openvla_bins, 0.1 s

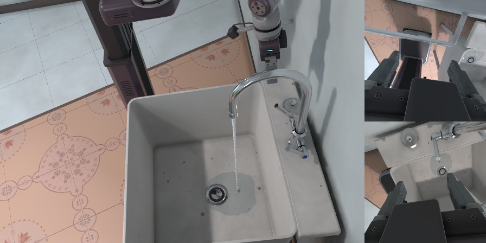R 246 -150 1020, 24 61 76, -4 79 -62, 79. L 267 -447 1211, 15 56 81, 6 82 -57, 94. Camera 1871, -15 -56 -81

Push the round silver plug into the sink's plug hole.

135 131 141 124 143 128 185 128 128 128 128 128 128 255
